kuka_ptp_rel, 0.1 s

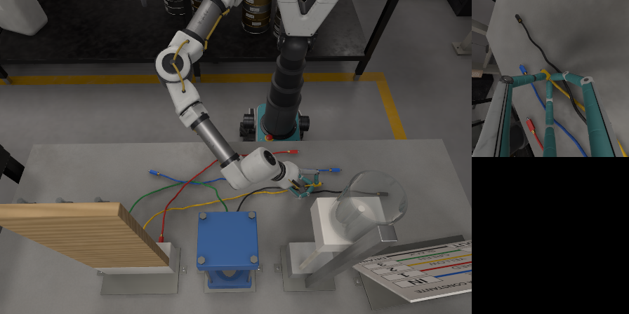R joints 71 34 -99 74 -55 52 -85, 536 46 793, -16 65 -74, 17 -72 -67, 9, tips 0 -17 200, 9 2 198, -8 2 198. Torso joints 355. Base. Camera 980 -196 1738, -50 -2 -87, -4 100 0

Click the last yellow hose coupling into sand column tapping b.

PTP_REL {A1 2.10, A2 3.01, A3 -0.81, A4 5.56, A5 -1.25, A6 -2.72, A7 5.49}
GRIP(0.0)
